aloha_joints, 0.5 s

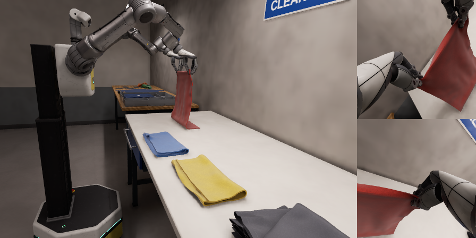R joints 121 57 -110 91 -102 62 -95, 715 -173 1183, 17 0 -98, 93 -34 16, 0, tips 17 40 135, 24 53 135, 6 54 136, -11 52 131. L joints 124 54 -118 110 67 -34 74, 715 70 1184, 18 0 -98, -89 42 -16, 0, tips 17 -41 134, 27 -55 136, 5 -53 136, -11 -51 131. Torso joints 733. Base. Camera 178 -1455 1227, 33 91 -24, 94 -33 3
[2.157, 0.940, -2.066, 1.913, 1.166, -0.600, 1.288, 0.00, 0.017, -0.041, 0.134, 0.027, -0.055, 0.136, 0.005, -0.053, 0.136, -0.011, -0.051, 0.131, 2.117, 0.987, -1.915, 1.588, -1.772, 1.085, -1.666, 0.00, 0.017, 0.040, 0.135, 0.024, 0.053, 0.135, 0.006, 0.054, 0.136, -0.011, 0.052, 0.131, 0.733, 0.000, 0.000, 0.000]

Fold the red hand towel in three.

[2.170, 0.912, -2.048, 1.790, 1.197, -0.581, 1.206, 0.00, 0.021, -0.071, 0.120, 0.021, -0.037, 0.128, 0.006, -0.043, 0.130, -0.011, -0.052, 0.131, 2.137, 0.956, -1.909, 1.459, -1.774, 1.053, -1.731, 0.00, 0.020, 0.073, 0.120, 0.020, 0.036, 0.128, 0.006, 0.045, 0.131, -0.011, 0.052, 0.131, 0.733, 0.000, 0.000, 0.000]
